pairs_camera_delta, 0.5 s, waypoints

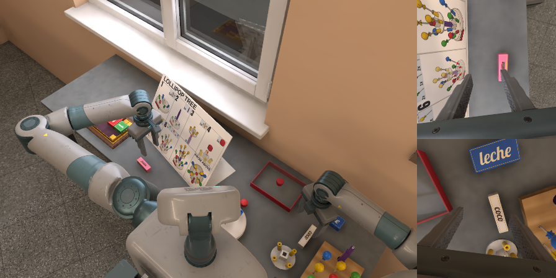R 352 293 1210, -1 61 79, 37 74 -56, 89. L -234 35 1367, -1 61 79, -65 60 -46, 55. Base. Camera 1208, 1 -61 -80

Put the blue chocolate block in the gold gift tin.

R: position x=+13 y=+2 z=-6 rotation rx=-0.3 ry=+23.5 rz=+31.6 grip=+30 | L: position x=+0 y=+0 z=+0 | base forward=+0 left=+0 turn_left=+0.0
